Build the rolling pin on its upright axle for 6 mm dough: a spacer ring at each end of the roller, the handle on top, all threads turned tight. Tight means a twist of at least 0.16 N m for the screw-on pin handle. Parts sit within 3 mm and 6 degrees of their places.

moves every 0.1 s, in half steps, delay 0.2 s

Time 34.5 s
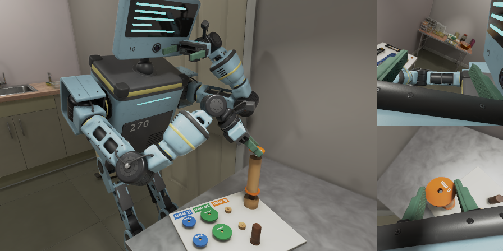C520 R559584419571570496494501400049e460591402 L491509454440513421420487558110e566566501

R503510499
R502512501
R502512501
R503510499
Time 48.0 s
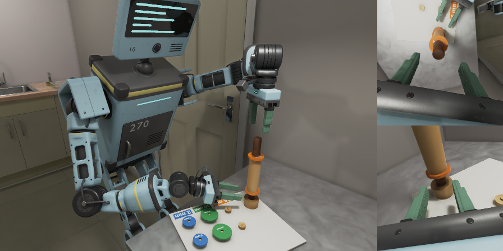C520 R546625418598520503503501400043e416628413 L557564419499600500475500597070e557531493

hold
L500500500500494500500
L500500500498454499500
L500500500498412499500
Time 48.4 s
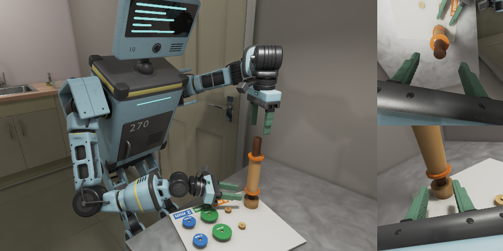C520 R546625418598520503503501400043e416628413 L557564419500600501474499597070e557531493

L500500500499394497500
L500500500499390497500
L500500500499390497500
L500500500498392499500
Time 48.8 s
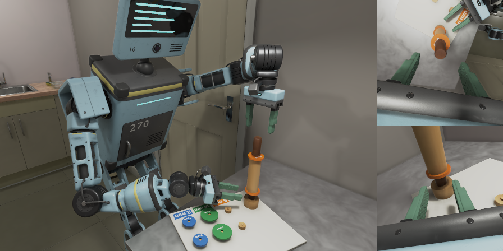C520 R546625418598520503503501400043e416628413 L557564419501600500421500561070e557530493

L500500500498392499500e497486501
L500500500501390498500
L500500500501390498500
L500502500499392497500
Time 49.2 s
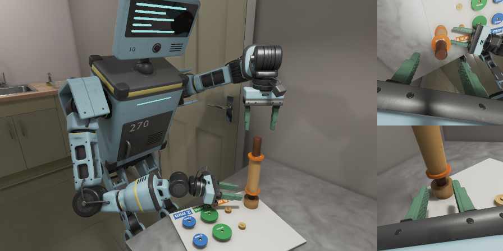C520 R546625418598520503503501400043e416628413 L557564419501600500402501483070e557528494

L502500501499392497500
L500498500498390499500
L500500500499390497500
L500500500499390497500
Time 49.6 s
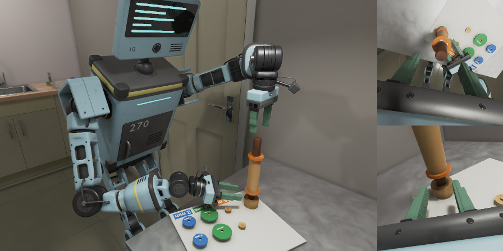C520 R546625418598520503503501400043e416628413 L557564419500600501447501415070e556526494

L498500499499390497500e494484503
R502500501 L500502500500396500475
R511504501e511504513 L498510499498422499500
R524510502e521508523 L498524499498450499500
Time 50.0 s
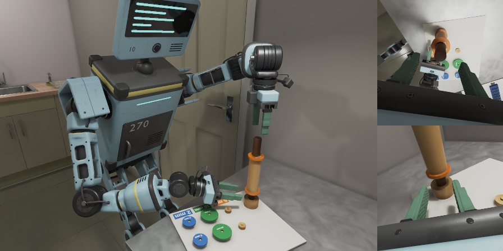C520 R546625418598520503503501400043e416628413 L557564419501600501527500404070e555524494

R533510502e531506526 L500536500498462499500
R538510502e535504524 L500548500497464501500
R538508502e537498516 L498546499499464502500
R533506502e532494508 L500536500500464500500
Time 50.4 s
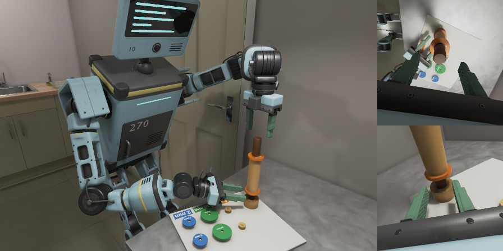C520 R552627418598520503503501400043e423629418 L557570419501600499563499422054e557526496

R525502500e524494502 L500524500500464500500
R517502502e517496502 L499516502500466500500
R509500500e508498502 L500508500500480500500
hold
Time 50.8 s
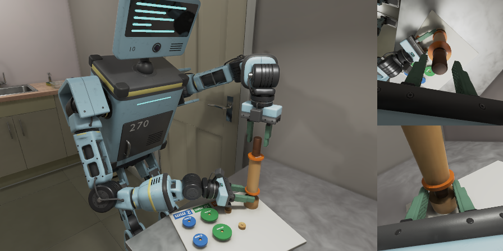C520 R558628418598520503503501400043e428628419 L557578419500600500582500442045e558528496

hold
R500500500500500500477 L500498500500500500477
hold
hold
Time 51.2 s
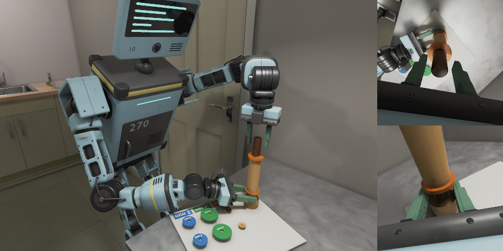C520 R559628418598520503503501400043e429628419 L557578419500600500585500447045e558528496

hold
hold
hold
R500500500500500500494 L498500499500544500500
L498500499500588500500
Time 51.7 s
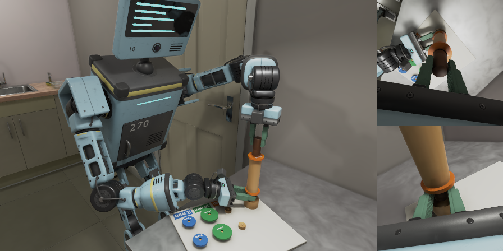C520 R559628418598520503503501400025e429628419 L557578419500600499585500447025e558527496

L500502500500602500500
L499502502502604501500
L499502502502604501500
L500502500501604503500
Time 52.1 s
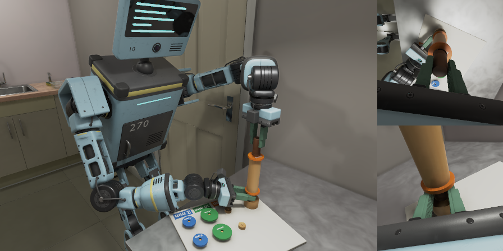C520 R559628418598519503503501400025e428628419 L557578419501600499538499408025e559530496

L500502500502604501500
L499502502502604501500
L499502502502604501500
L499502502502604501500
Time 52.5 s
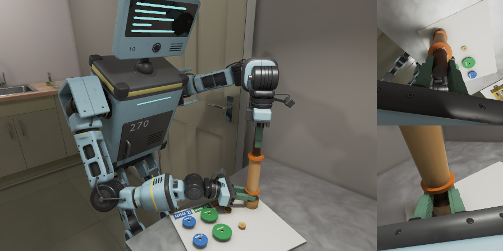C520 R559628418598519503503501400025e428628419 L557578419501600499461499408025e560533496

L499502502502604501500e500502500
L500502500502604501500
L500502500503604499500
L500502500503604499500
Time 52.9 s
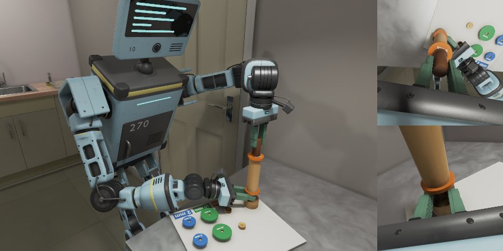C520 R559628418598519503503501400025e429628419 L557578419500600498407499463025e561534496

L502502501503604499500
L501502503502604501500
L501502503502602501500
L500502500503602499500
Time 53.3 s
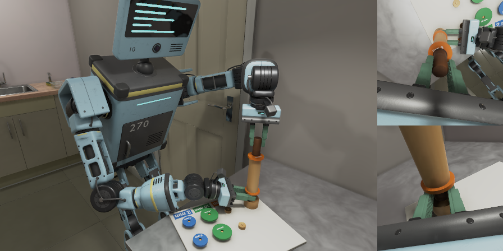C520 R559628418598519503503501400025e429628419 L557578419500600499409501541025e561536495

L500502500503604499500
L500502500501604498500
L502502501500604500500
L502502501502604501500
